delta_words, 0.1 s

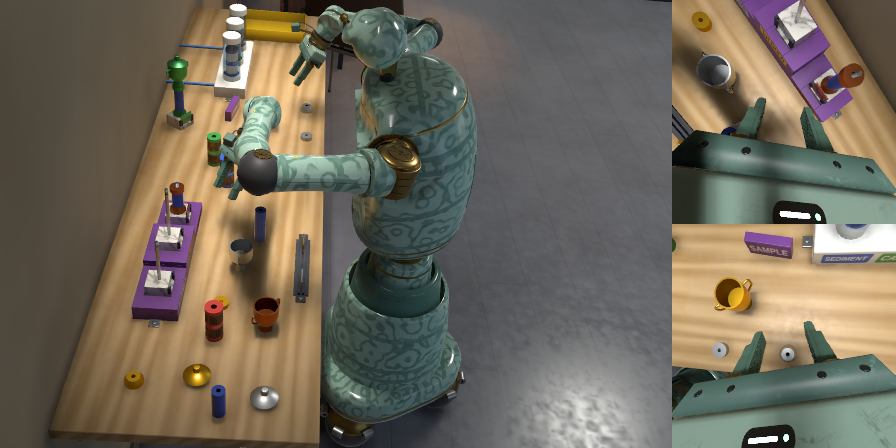R -26 1142 2101, -49 86 -13, -26 0 97, 54. L -171 1121 1472, -38 86 -33, -67 -1 74, 50. Base. Camera 1259, 6 63 77, 100 -9 0

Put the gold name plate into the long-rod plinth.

R right 0 L right 50 down 4 near 11 tipnear 1 ccw 13 B500500500
